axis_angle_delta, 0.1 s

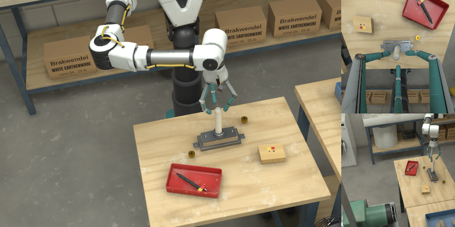R 507 -18 200, 1 0 -100, -59 -81 -1, 50, tips 0 -31 200, 27 16 199, -27 16 199. Camera 1693 -390 1519, -67 12 -73, 26 96 -8

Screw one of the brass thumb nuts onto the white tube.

position: 1.4 -4.8 1.9; rotation: 0.11 0.11 0.99 1.0; gripper: 5.0; thumb: 0.0 0.0 0.0; index: 0.0 0.0 0.0; middle: 0.1 0.0 0.0
